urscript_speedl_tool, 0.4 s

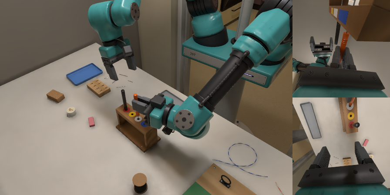R -114 485 692, 18 96 -19, -74 0 -68, 70. L -62 525 567, -86 0 52, -52 0 -86, 11. Camera 690, -5 66 75, 100 7 0

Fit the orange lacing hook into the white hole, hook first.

speedl(in_tool([0.000, 0.000, 0.000, 0.00, 0.00, 0.00]), a=5) # right
rq_move(64) # right
speedl(in_tool([0.022, 0.001, 0.000, 0.00, 0.00, 0.00]), a=5) # left
rq_move(234) # left
